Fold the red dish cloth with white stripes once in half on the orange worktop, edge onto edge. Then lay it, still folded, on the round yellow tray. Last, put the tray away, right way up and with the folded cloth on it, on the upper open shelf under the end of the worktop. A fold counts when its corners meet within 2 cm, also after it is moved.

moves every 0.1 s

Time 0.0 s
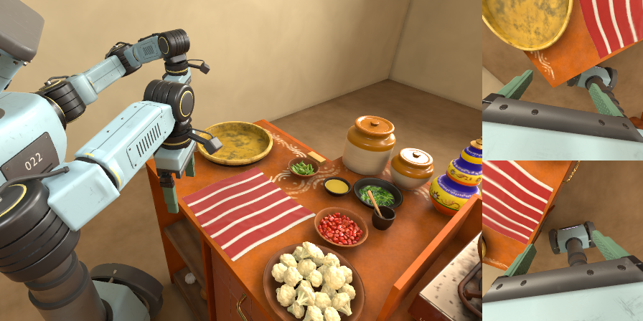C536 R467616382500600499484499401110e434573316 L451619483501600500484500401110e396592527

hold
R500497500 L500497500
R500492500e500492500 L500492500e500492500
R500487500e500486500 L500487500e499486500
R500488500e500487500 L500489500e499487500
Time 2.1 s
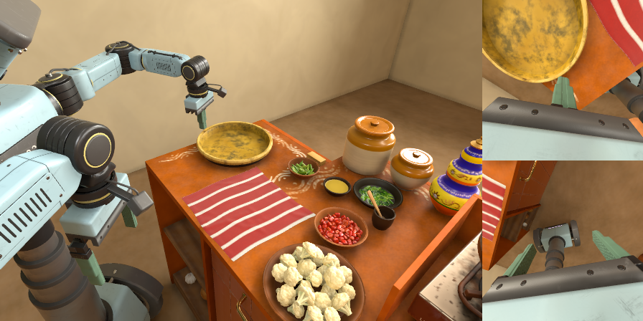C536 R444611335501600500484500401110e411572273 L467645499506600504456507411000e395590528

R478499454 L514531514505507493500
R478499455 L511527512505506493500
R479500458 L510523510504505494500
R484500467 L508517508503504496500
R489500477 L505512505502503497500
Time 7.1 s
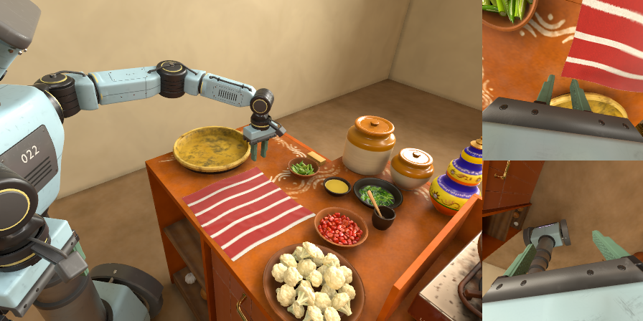C536 R433611312500600499484499401110e387578257 L516665482499600499417498444031e443596494

L503524497499500501500
L502524498499501501500
L501521498
L500516499500500500500
L500509500
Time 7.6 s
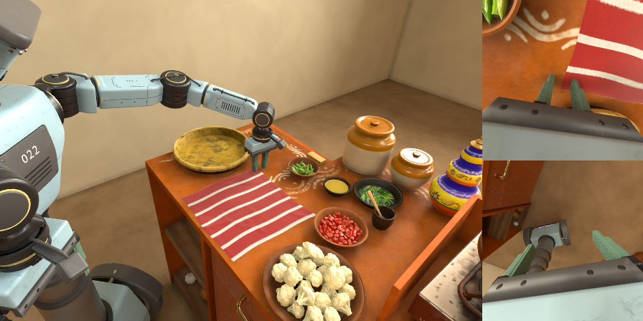C536 R433611312500600499484499401110e387578257 L517675481498600498417497445031e446602489

L500503501
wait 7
L500504501
L500504501500500501469
hold
L499503500
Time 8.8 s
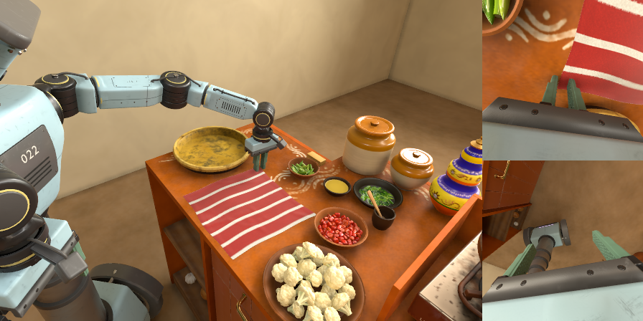C536 R433611312500600499484499401110e387578257 L517675481497600498417496445013e446603488

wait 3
L499505500
L499505500
hold
hold
L495495497
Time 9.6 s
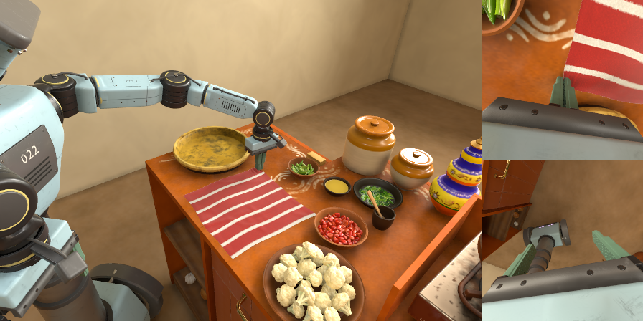C536 R432611312500600499484499401110e387578257 L517675481497600498417497445002e446602488

L490487493501500499500
L485478491
L481470488500500499500
L479467486500500499500
L478468485
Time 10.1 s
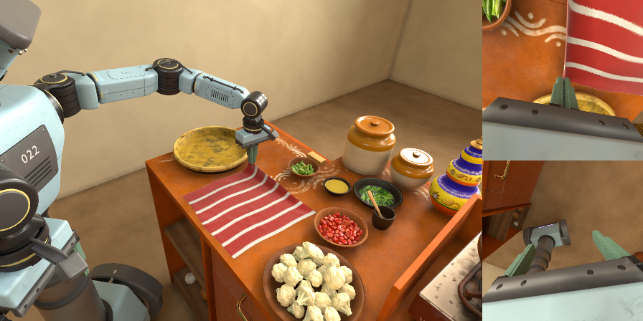C536 R433611312500600499484499401110e387578257 L509664476499600499417499445002e439595500

L476471484500500500500
L473474483
Re500500500 L471478481e488488512
L470482480
L468488478
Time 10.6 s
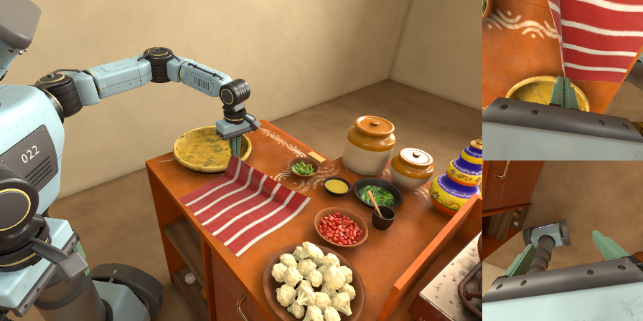C536 R433611312500600499484499401110e387578257 L493649465500600500417500444002e431589508

L466495478
L467503478
L468510478
L469516479501500500500
L469519480
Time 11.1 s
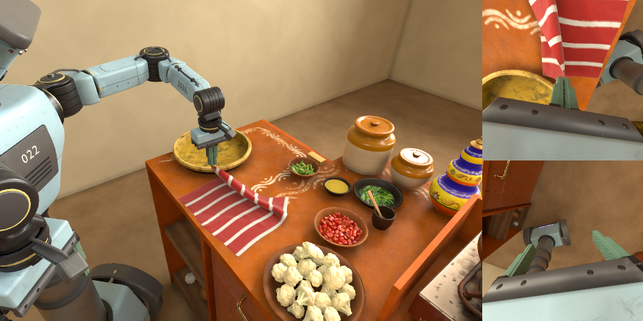C536 R433611312500600499484499401110e387578257 L475652453500600500417501444002e428590511

L470520481
L472520482
L477517485e502503499
L484512489
L492506494
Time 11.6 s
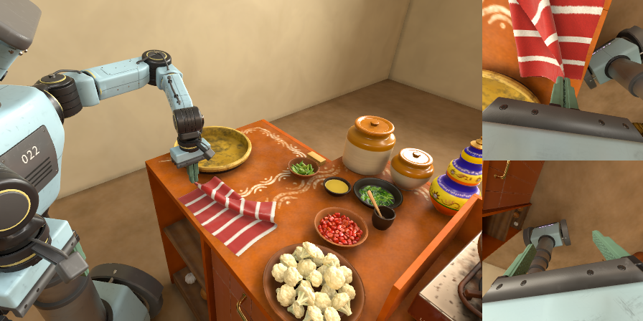C536 R433611312500600499484499401110e387578257 L462661445501600500417501444002e429593511

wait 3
L500500500
hold
hold
L497504499503500496500
L494509497507500490500
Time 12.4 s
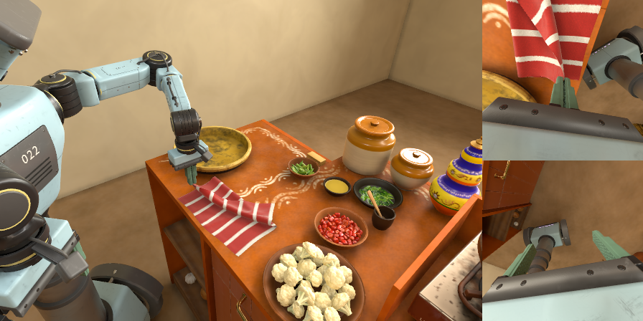C536 R433611312500600499484499401110e387578257 L460662444503600502417503444002e429593510

L492512496509500487500
L491512495510500486500
L491511495510500486500
L491511495510500486500
L492510496510500487500
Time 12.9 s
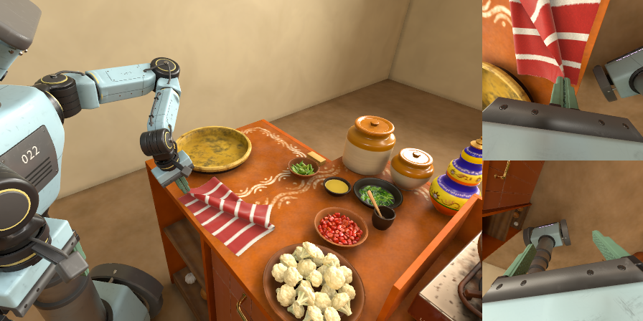C536 R433611312500600499484499401110e387578257 L456669441528594520422534448002e436598503

L492509496509500488500
L494506497506500492500
L498502499502500496500
hold
hold
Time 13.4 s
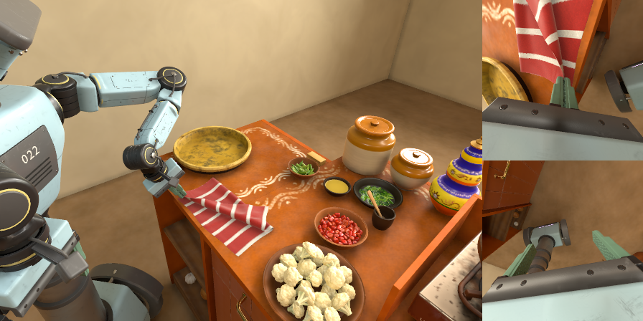C536 R433611312500600499484499401110e387578257 L453671440540587528427549451002e441603496

L500500500500500500520
hold
hold
hold
hold
L500499499
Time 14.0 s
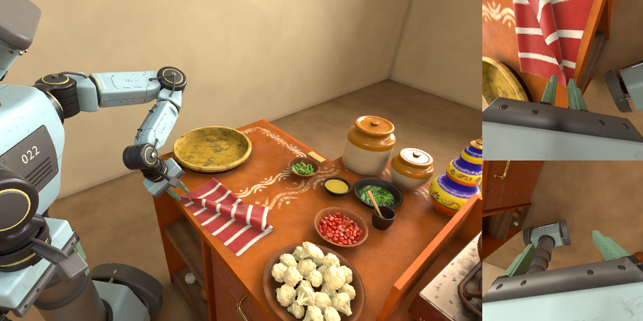C536 R433611312500600499484499401110e387578257 L453671440540587528427549451022e441603496

L499498499
L496492497501500504500
L494485495501499509503
L506481493497494511500
L522479492493488512500
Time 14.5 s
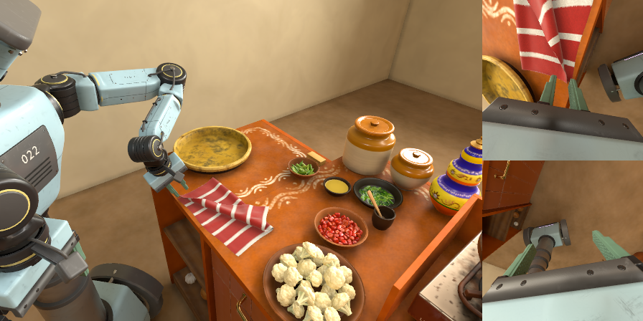C536 R433611312500600499484499401110e387578257 L454664438527592528425538446025e442599496

L537480492489484511500e498482506
L549483492486481509504
L555486493485479508500
L555490493486479507500
L555493492489480505500
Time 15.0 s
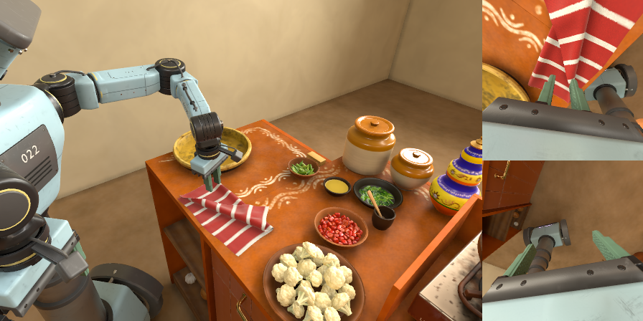C536 R433611312500600499484499401110e387578257 L482656433503600508447509415029e443594495

L554497492491480503500
L553503492494480502500
L552508493497480501500e518505465
L549511493499482500500e517503462
L544512494501484499500
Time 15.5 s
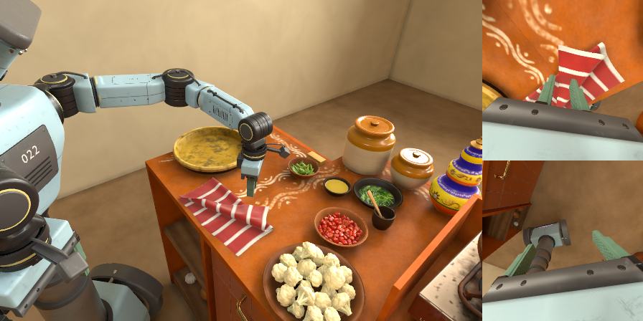C536 R433611312500600499484499401110e387578257 L510658429499600499481499402029e451596478

L534510496501487499500
L524508497501490499500
L513505499501494499500
L505502499
hold
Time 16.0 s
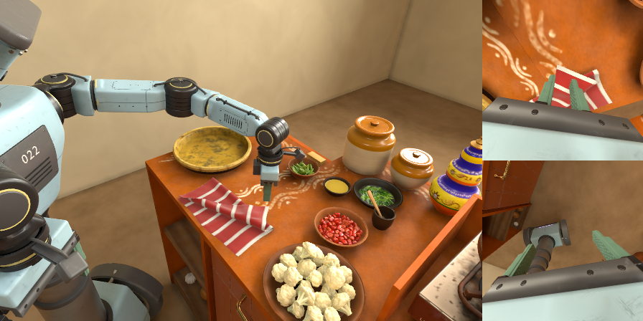C536 R433611312500600499484499401110e387578257 L519661428499600500494500400029e455599466

hold
L500509503499499500500
L500517507498496500500
L500522508498495500500
L501523507499496499500
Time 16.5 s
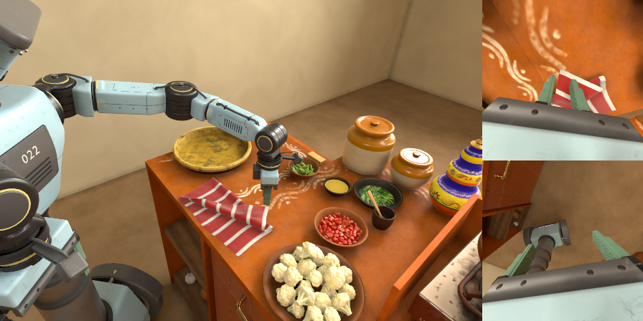C536 R433611312500600499484499401110e387578257 L519668430500600497499497400029e454602467

L500521504499498500500
L500516502499499500500
L500509500
hold
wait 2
L500500500
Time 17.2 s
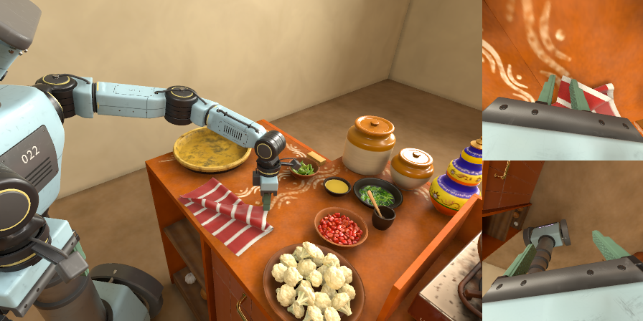C536 R433611312500600499484499401110e387578257 L520674431500600496500496400029e454606467

L500502500
L500503500
L500504500
L500503500
L500503500
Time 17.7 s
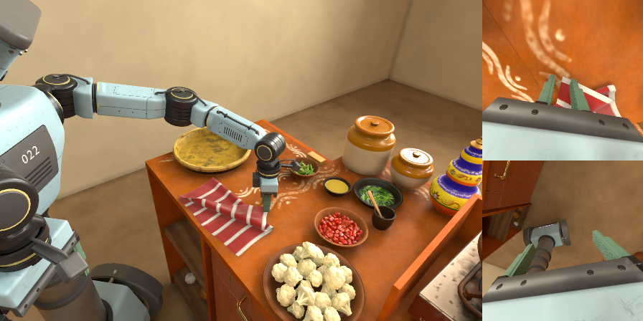C536 R433611312500600499484499401110e387578257 L520675431500600496500496400029e454606466

L500503500500500500471
hold
hold
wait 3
L499504500
hold
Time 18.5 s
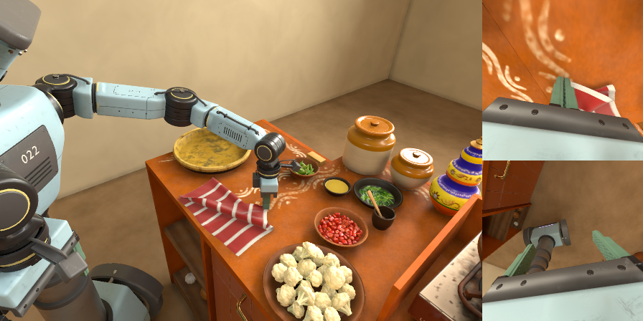C536 R433611312500600499484499401110e387578257 L520675431500600496500496400002e454607466

hold
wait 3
L496492498501504500500
L492482496502508500500
L489471493502511500500
L487464490501514501500
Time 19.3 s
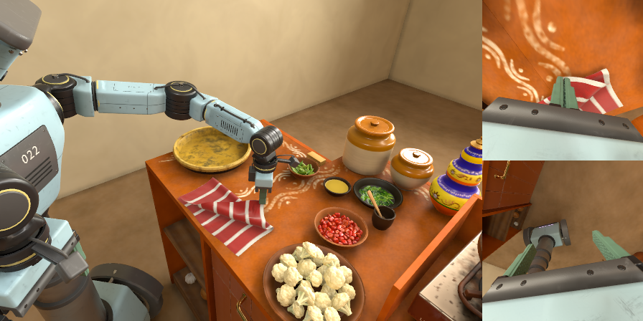C536 R433611312500600499484499401110e387578257 L516666429500600499487499401002e453603470

L485462486501517501500
L483465483501520500500
L481471477501524500500e502484499
L481479471500527500500e503486494
L483494465500528500500
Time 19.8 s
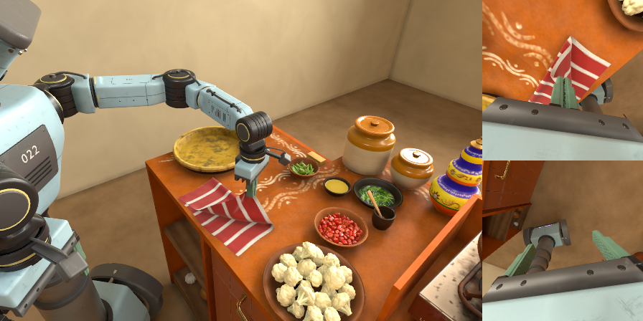C536 R433611312500600499484499401110e387578257 L506651416501600500446501416002e454594471

L485508463500527501500
L488517464499523501500
L491522466499520500500
L493520473500515500500
L495515480500511500500
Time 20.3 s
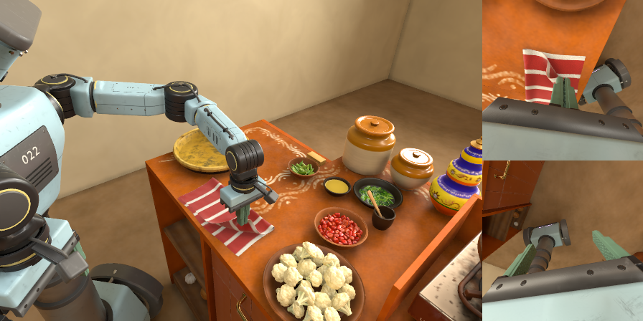C536 R433611312500600499484499401110e387578257 L500660399499600501419500442002e456599459

L498508489499506500500
hold
hold
hold
L499505496505498494500
L499510491509497488500
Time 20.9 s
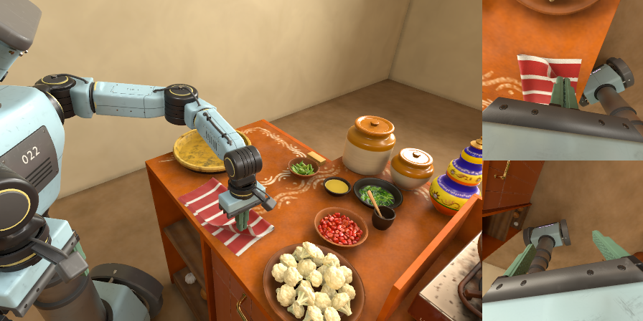C536 R433611312500600499484499401110e387578257 L500662396503600503418504443002e456600456

L498512488511496486500
L498512489511496486500
L499512489511496485500
L499512489511495486500e499500473
L498511489511495487500
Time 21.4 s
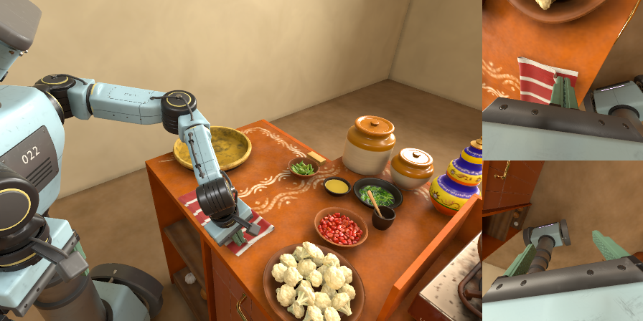C536 R433611312500600499484499401110e387578257 L499669390528593524428537441002e457601444

L498509491509496488500
L498506494505498492500
hold
hold
hold
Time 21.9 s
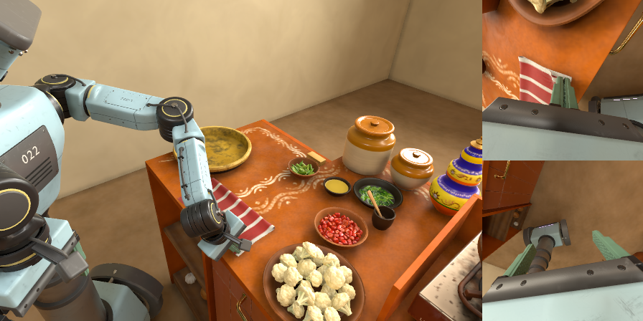C536 R433611312500600499484499401110e387578257 L499671387538586533436550442002e456602437

L500500500500500500520
L500499500
hold
hold
hold
L500499500
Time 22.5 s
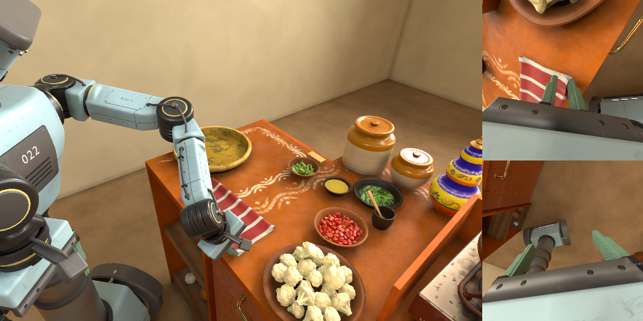C536 R433611312500600499484499401110e387578257 L499671387538586533436550442022e456602437

L497494498
L493486495
L489481501497495501504
L484481515492486504500
L481486529488479506506
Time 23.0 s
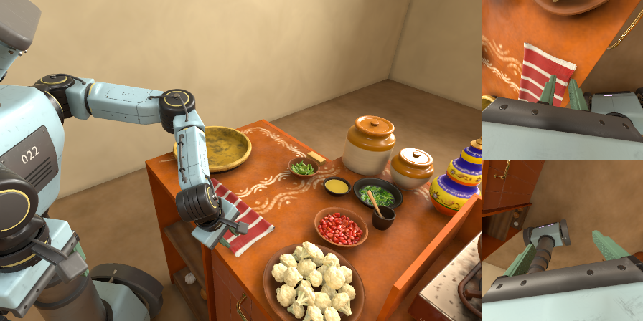C536 R433611312500600499484499401110e387578257 L493663391530590530443543430029e457599443

L481491536485476506500
L480493538484474506504e496499556
L480494539484474507500
L481494539485473506503
L481496540486473505500
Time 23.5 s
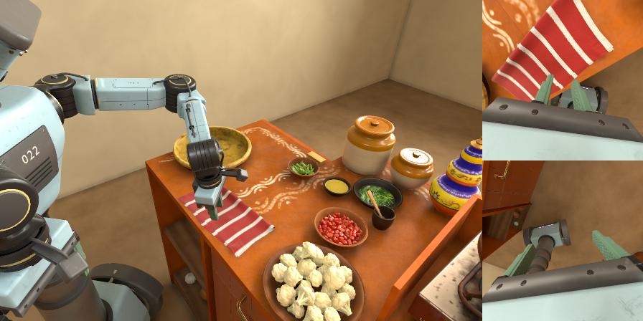C536 R433611312500600499484499401110e387578257 L482660412510599511482513402036e453599473

L480496541488472505500
L479497542489471504500
L479498543491470502500
L479501544494470501500
L479502543497471501503
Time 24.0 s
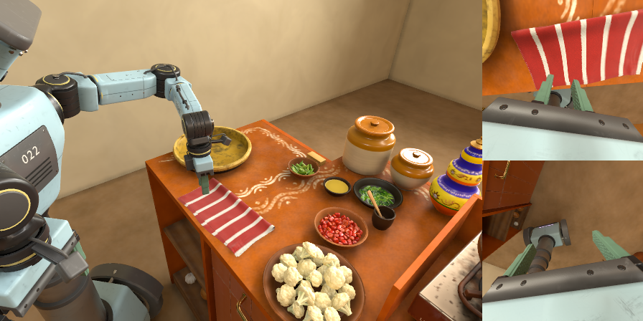C536 R433611312500600499484499401110e387578257 L470659436504600496537495407036e436601502

L480503541498472501500
L482503534498476501500
L487502526499482501500
L493501516500489500500
L497500506500496500500
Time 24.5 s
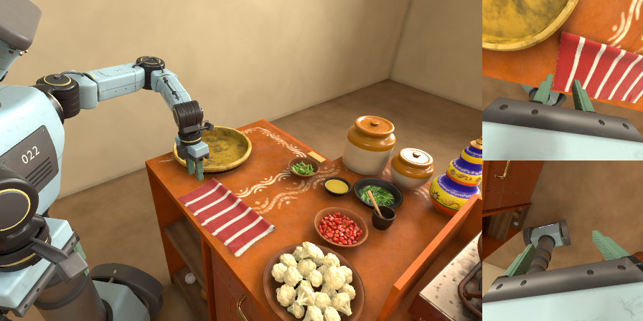C536 R433611312500600499484499401110e387578257 L463660450505600495566493425039e421599516

hold
hold
L500511499500499500500e502501498
L499521499e502503498
L499525500500499500500
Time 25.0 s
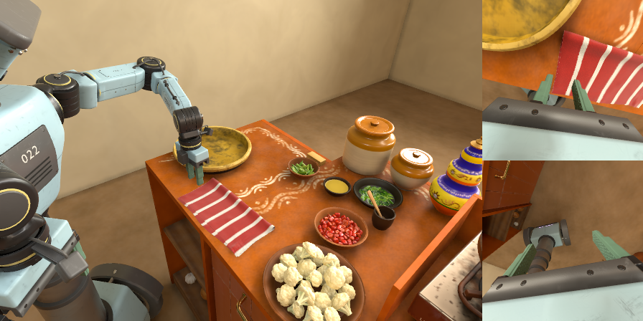C536 R433611312500600499484499401110e387578257 L463666450504600495567493426039e421600516

L499525500
L499522500
L499518500
L500509500
L500503500
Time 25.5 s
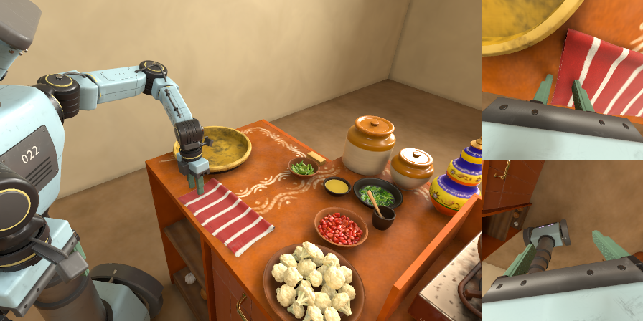C536 R433611312500600499484499401110e387578257 L463675450505600495567493426039e422603515

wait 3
L500501500
L500502500
L500503500
L500503499501500500490
L501502498
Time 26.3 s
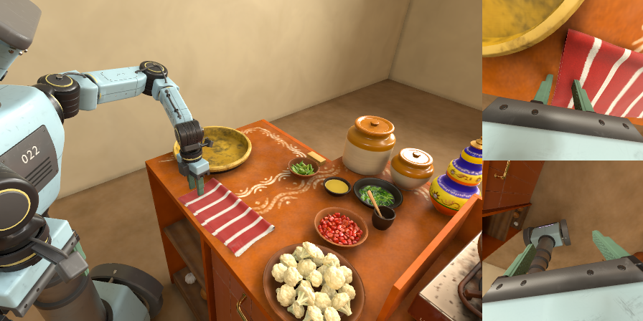C536 R433611312500600499484499401110e387578257 L463676450504600495567493426038e422604514

L503501497500500500489
L504501496
L504501496500500500490
L504502496
L504502496500499500495
